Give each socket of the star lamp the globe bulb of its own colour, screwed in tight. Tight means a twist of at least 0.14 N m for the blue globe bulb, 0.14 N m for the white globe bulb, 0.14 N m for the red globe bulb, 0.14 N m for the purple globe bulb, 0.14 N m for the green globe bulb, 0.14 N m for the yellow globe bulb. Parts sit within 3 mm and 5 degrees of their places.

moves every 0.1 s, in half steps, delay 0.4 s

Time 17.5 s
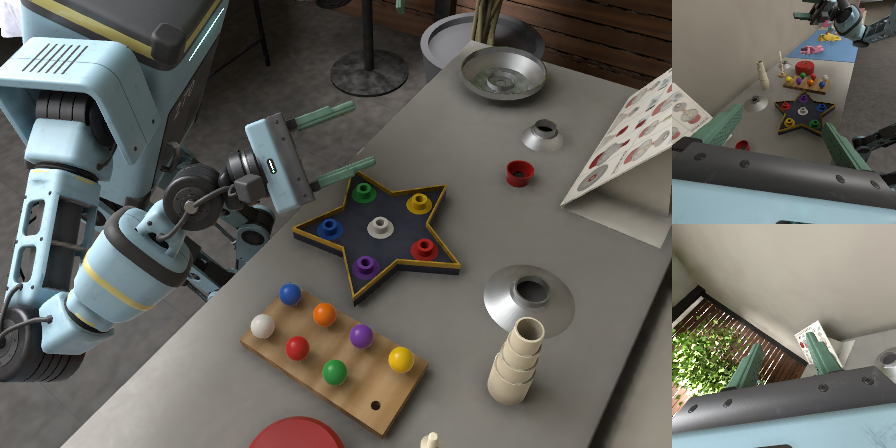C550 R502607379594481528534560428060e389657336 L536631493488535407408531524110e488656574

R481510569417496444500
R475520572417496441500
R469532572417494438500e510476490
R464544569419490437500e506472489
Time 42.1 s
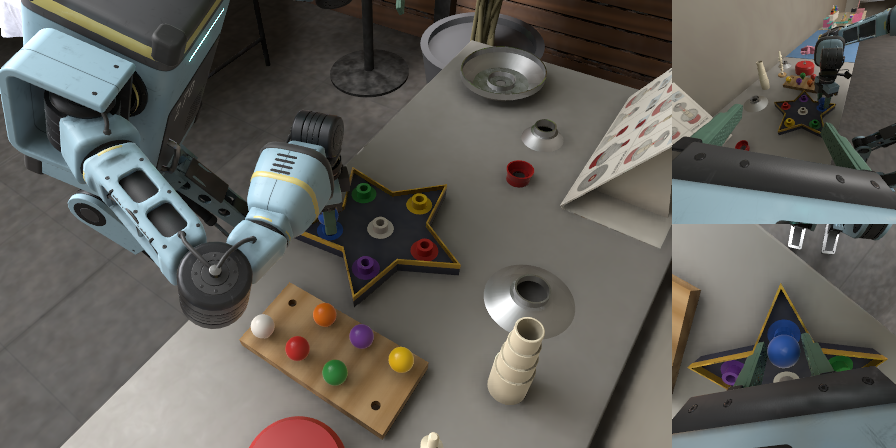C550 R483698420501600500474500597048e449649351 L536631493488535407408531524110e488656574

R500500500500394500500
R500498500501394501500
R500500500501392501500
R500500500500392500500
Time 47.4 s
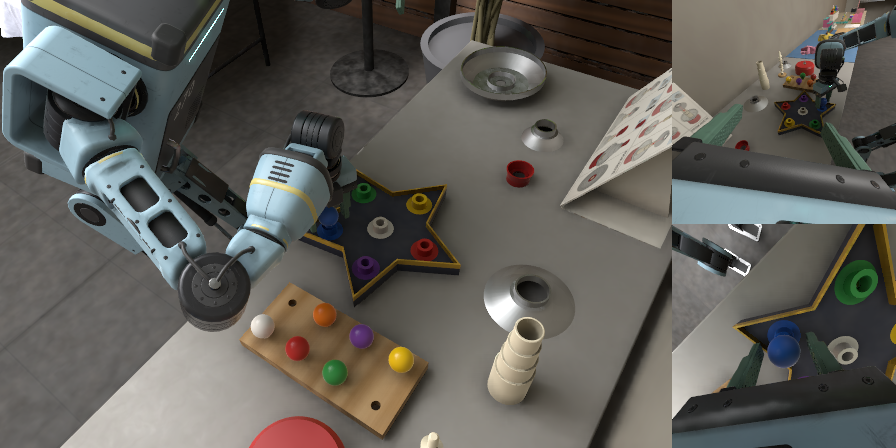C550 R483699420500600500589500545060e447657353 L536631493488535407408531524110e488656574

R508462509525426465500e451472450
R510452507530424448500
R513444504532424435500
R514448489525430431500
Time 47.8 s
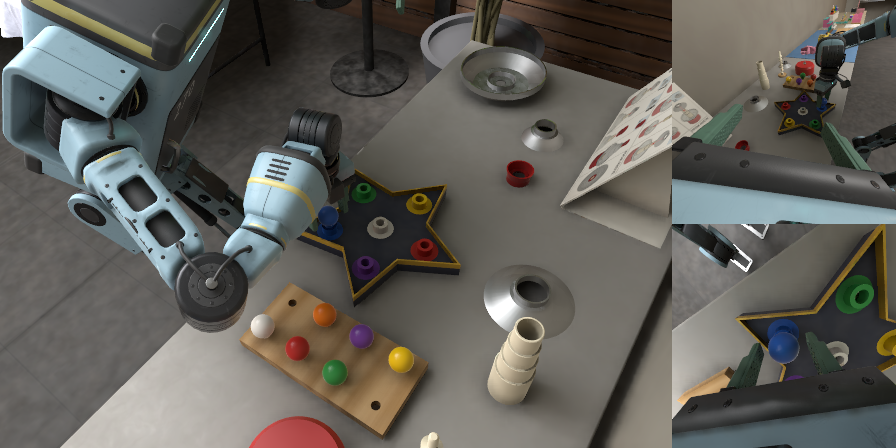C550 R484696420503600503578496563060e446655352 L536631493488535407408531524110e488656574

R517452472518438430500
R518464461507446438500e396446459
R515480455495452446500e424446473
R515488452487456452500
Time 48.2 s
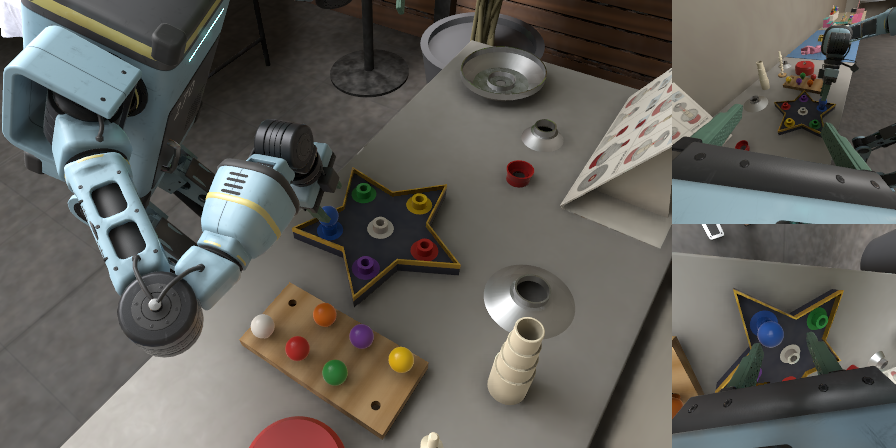C550 R486685422530590532524460589060e430649339 L536631493488535407408531524110e488656574

R513494448478456457500
R512498444469456460500
R512500441467454460500
R512500441465454461500
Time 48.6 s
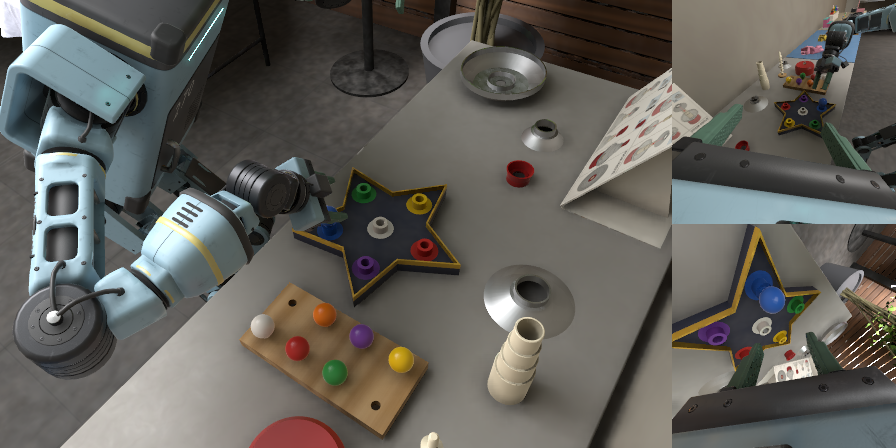C550 R489678414548569554465458584060e408638329 L536631493488535407408531523110e488656574

R512502441464454460500
R512502441464454460500
R512500441464454460500
R512500441462452458500
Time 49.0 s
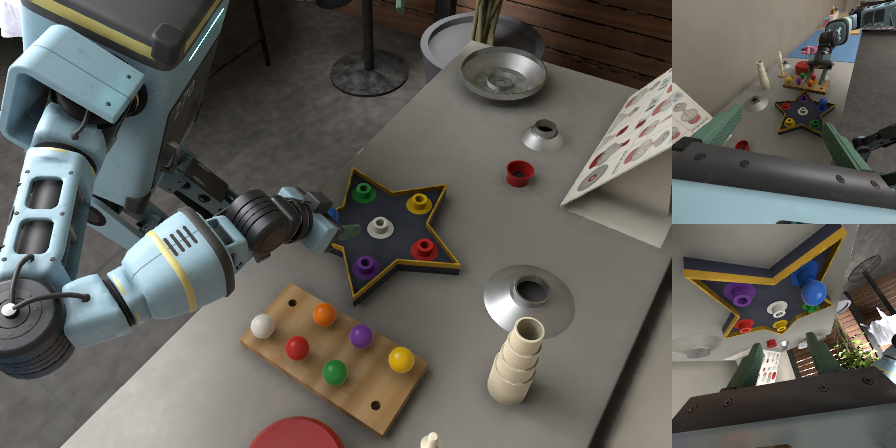C550 R492677402551564557430491571060e400633328 L536631493488535407408531524110e488656574

R512500438462450458500
R512500435457448461500
R512504432448446467500
R509510435438440479500
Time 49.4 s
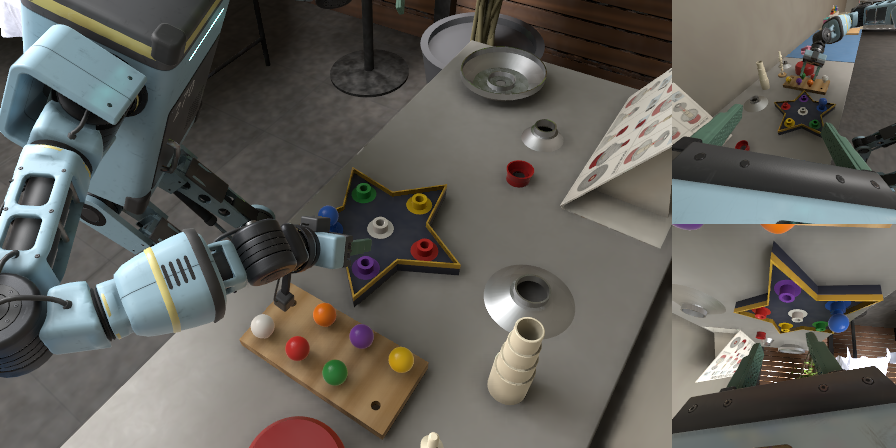C550 R495677389551564557414531541060e397630327 L536631493488535407408531524110e488656574

R507516435429436493500
R502524442424432507500e566514505
R499530448421428519500
R496532459429428524500
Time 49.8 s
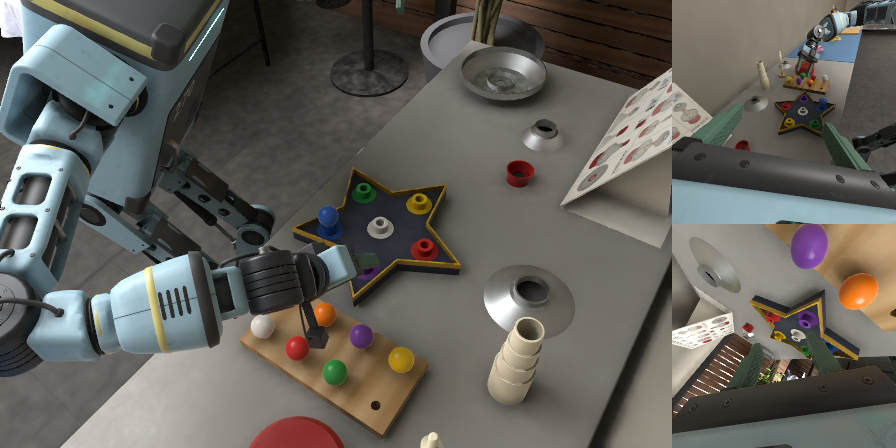C550 R498677374548569555421561492060e397630327 L536631493488535407408531524110e488656574

R493532473442430526500
R495526483460444522500e556504515
R496520493476464515500
R497514497489482508500
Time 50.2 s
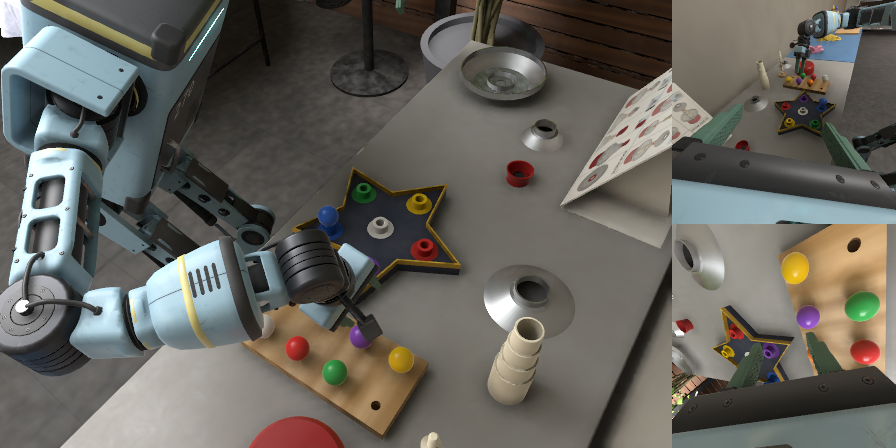C550 R498682361523593527443536426060e410633329 L536631493488535407408531524110e488656574

R500510500
hold
hold
hold
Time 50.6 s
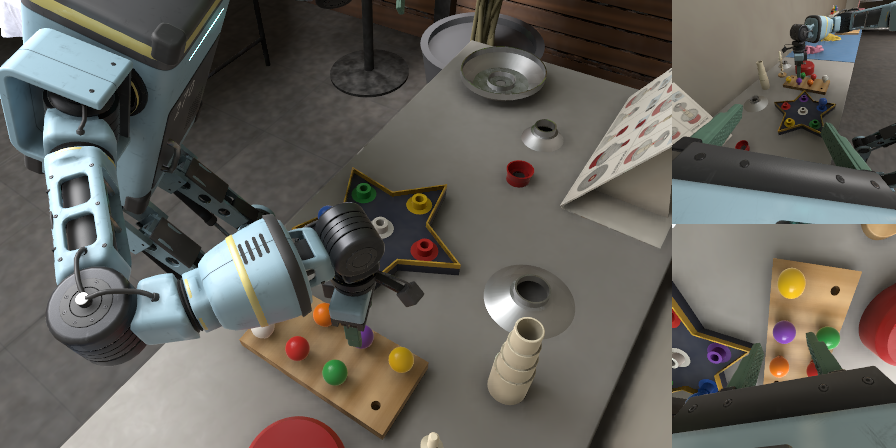C550 R497688357502600501477501403060e423635332 L536631493488535407408531524110e488656574

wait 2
R500508500
R499520501
R499534501499500499500
R501544501
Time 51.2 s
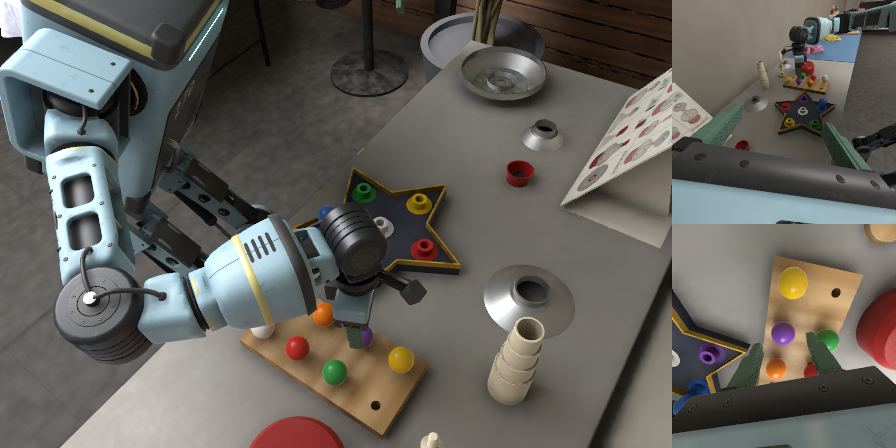C550 R497689357501600500479500402060e424636332 L536631493488535407408531524110e488656574

R501546501
R500538500
R500526500
R500516500
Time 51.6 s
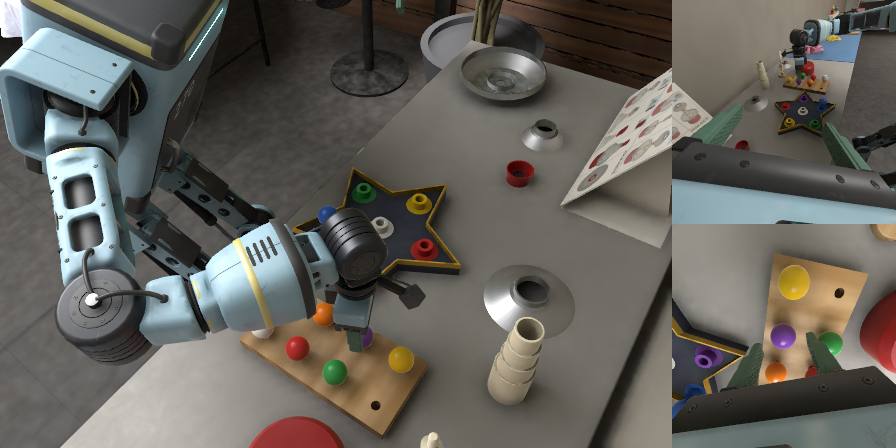C550 R497693357501600499479500402060e423637333 L536631493488535407408531524110e488656574

hold
hold
hold
R500500500500500500472
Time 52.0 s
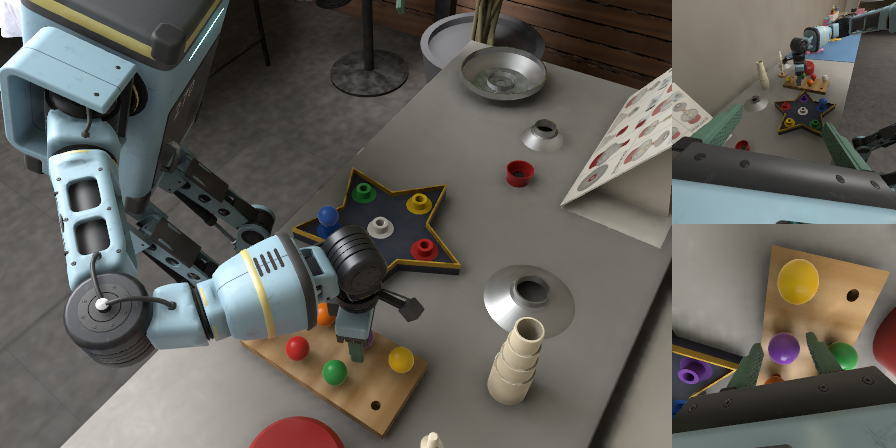C550 R497702357501600499479499402060e424640333 L536631493488535407408531524110e488656574

hold
hold
hold
hold
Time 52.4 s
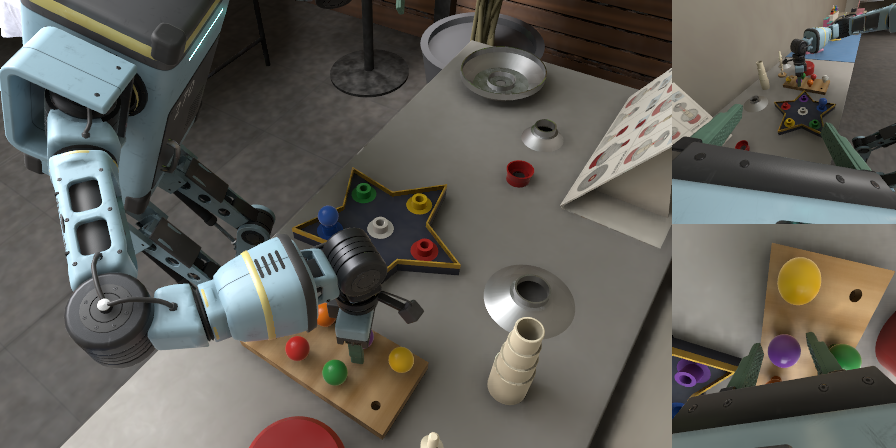C550 R497702357501600499479499402060e424640333 L536631493488535407408531524110e488656574

hold
R500494500
R500484500
R500466500500496500500
R500446500500490500500
R501428507500484500500
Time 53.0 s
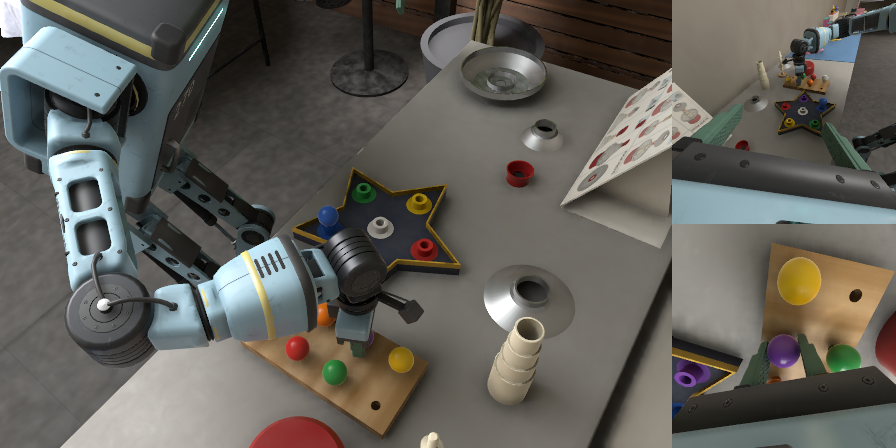C550 R497703357501600499479499402038e424640333 L536631493488535407408531524110e488656574

R503416523501478501500
R505422545501476501500
R506442572500474503500
R509464589499474501500e548492518
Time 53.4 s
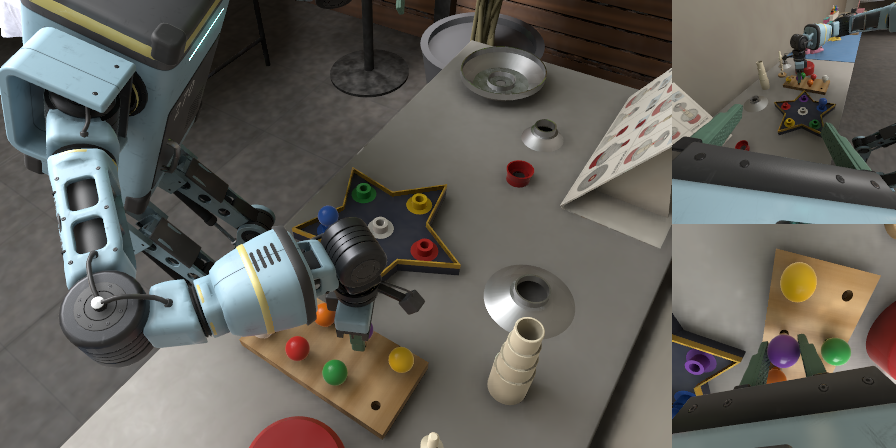C550 R497695357502600499483499401038e423638333 L536631493488535407408531524110e488656574

R510484599500474500500
R507498599501474501500
R507508596501474501500
R507520579503480500500
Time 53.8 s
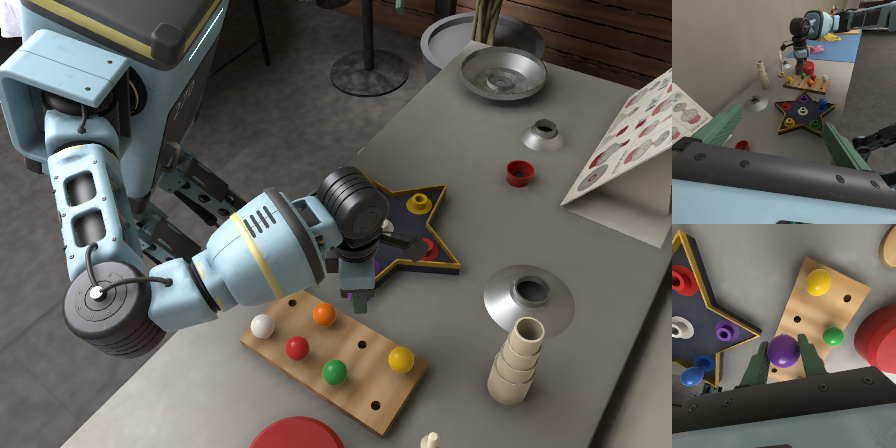C550 R498679367501600499501499400038e428634334 L536631493488535407408531524110e488656574

R504534552503486500500
R501538527500492500500
R500528508
R500516500
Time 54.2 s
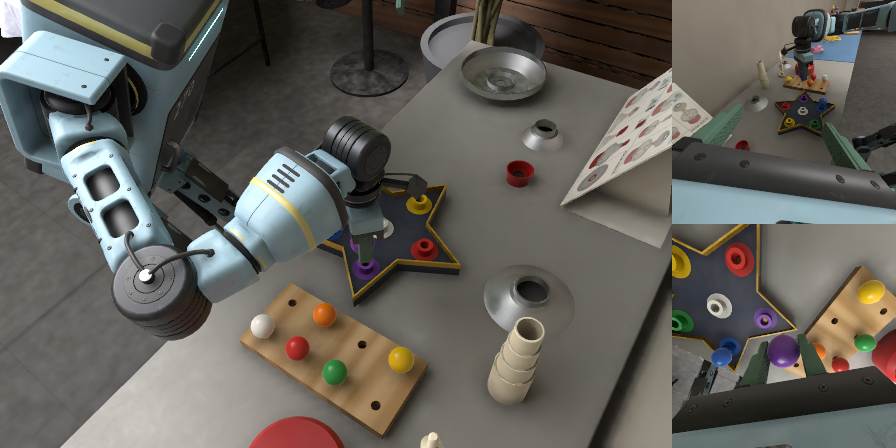C550 R500678389501600499521499402038e441635340 L536631493488535407408531524110e488656574

R501508499
hold
hold
hold
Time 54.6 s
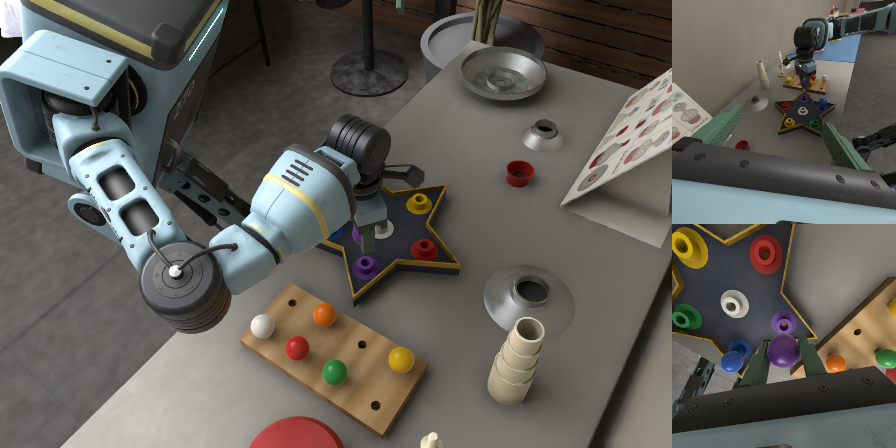C550 R500685396500600500528500404038e444639344 L536631493488535407408531524110e488656574

hold
R500508500
R500518500
R500528500500502500500
R500534500
R500534500501502499500
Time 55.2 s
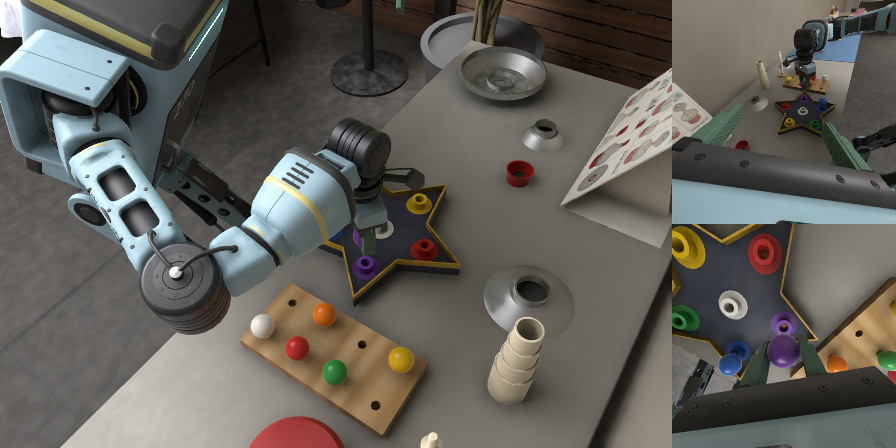C550 R500686396501600500528500404038e444640344 L536631493488535407408531524110e488656574

R499528499
R497522500
R500516500
R500512500
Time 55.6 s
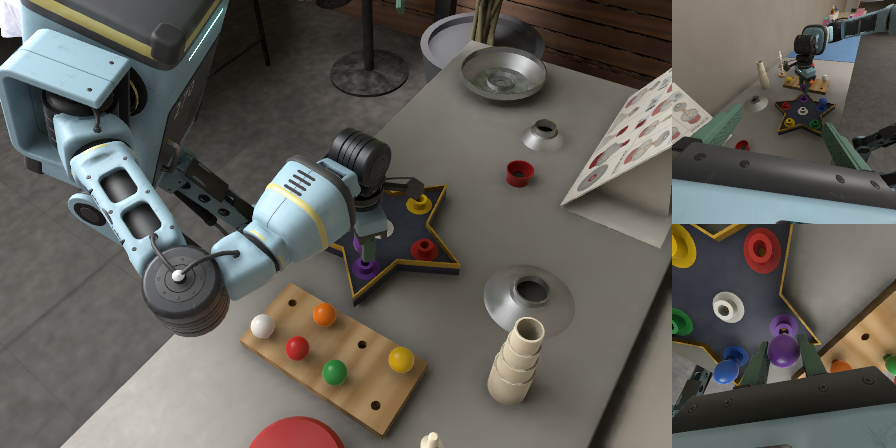C550 R500691396500600500527500404038e443642344 L536631493488535407408531524110e488656574

R500508500
hold
hold
R500506500501524501500
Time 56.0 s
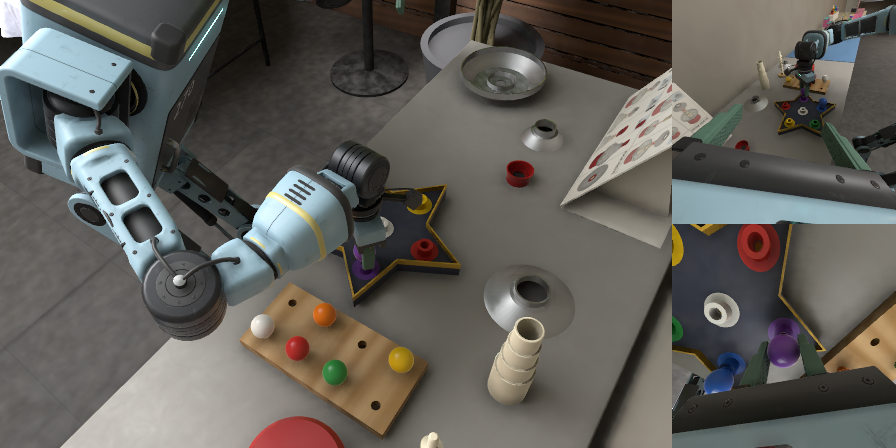C550 R500696396501600500526500403038e442644344 L536631493488535407408531524110e488656574

R500506500501550501500
R500506500500576500500
R500506500500596500500
R500506500501606501500
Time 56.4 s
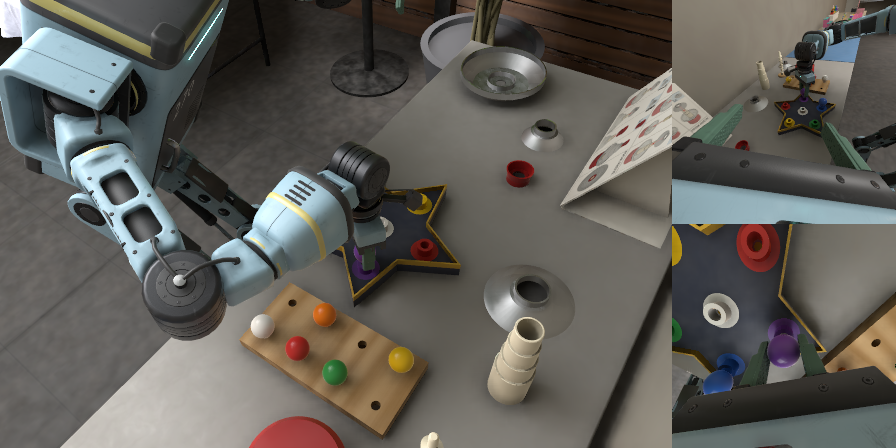C550 R500697396501600500524500403038e442644344 L536631493488535407408531524110e488656574

R500506500501608501500e499508501
R500506500500610500500
R500504500500610500500
R500504500500608500500
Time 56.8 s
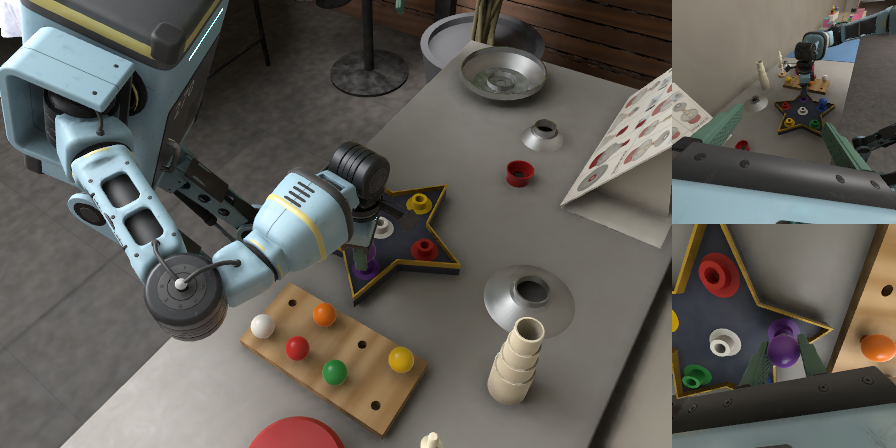C550 R500697396501600500464501407038e442646345 L536631493488535407408531524110e488656574

R500504500500608500500
R500504500500608500500
R500504500500608500500
R500504500500608500500
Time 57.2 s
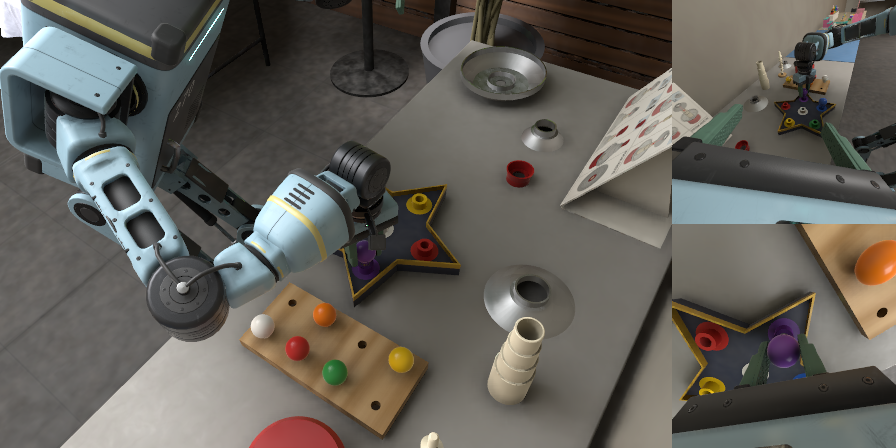C550 R500697396501600500407501463038e442648345 L536631493488535407408531524110e488656574

R500504500500610500500
R500504500500610500500
R500502500500608500500
R500502500500608500500
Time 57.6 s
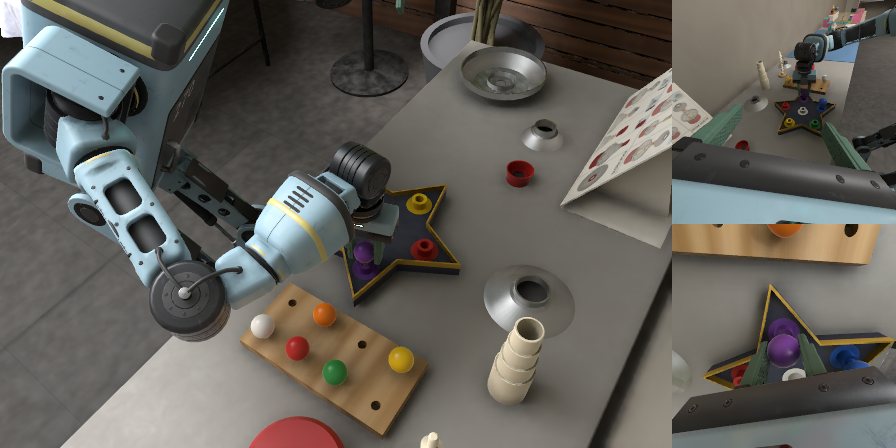C550 R500697396501600500409501542038e442652346 L536631493488535407408531524110e488656574

R500502500500608500500
R500502500500608500500
R499502499500608500500
R499502499500608500500
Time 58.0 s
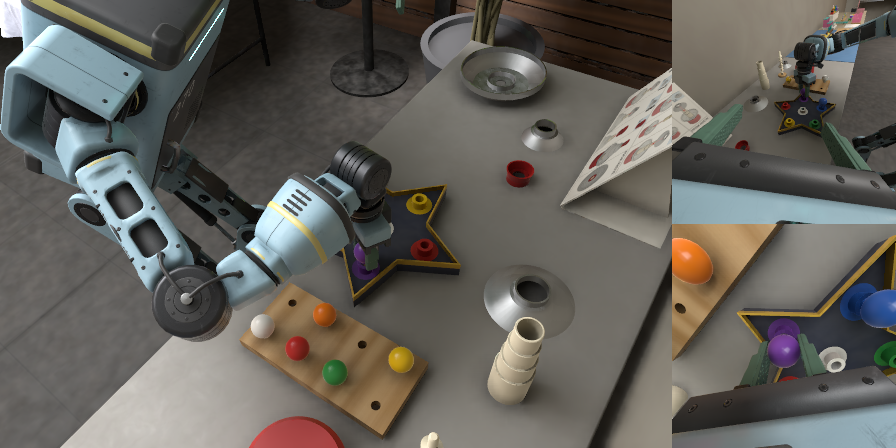C550 R501697396501600500469500595038e441656348 L536631493488535407408531524110e488656574

R500502500500608500500
R500500500500608500500
R500500500500604500500e497516508
R500500500500584500500e499498499
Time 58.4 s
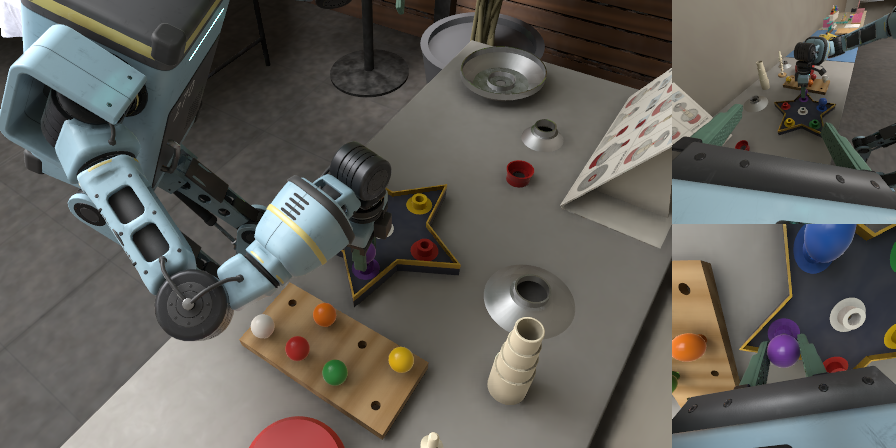C550 R501697396501600500548499588038e440660350 L536631493488535407408531524110e488656574

R500500500500560500500e500484489
R500500500500532500500
hold
R500500500500502500500
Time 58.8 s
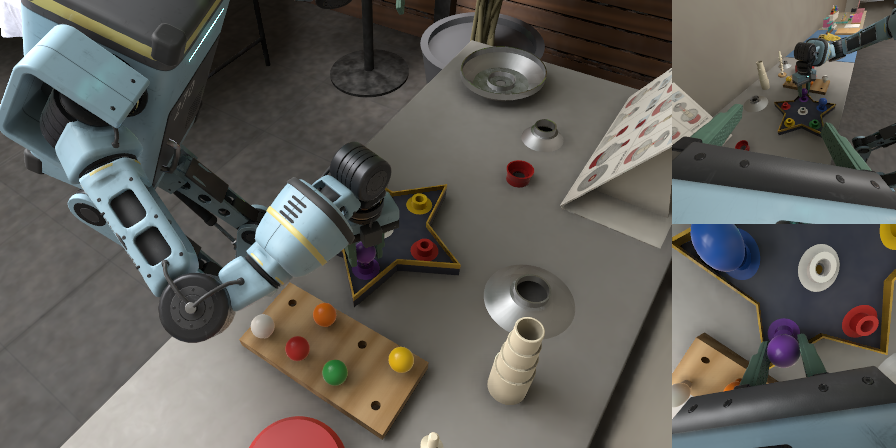C550 R500697396501600500596499527038e439664353 L536631493488535407408531524110e488656574

hold
hold
R500500500500476500510e503476486
R500500500500450500500e506452475
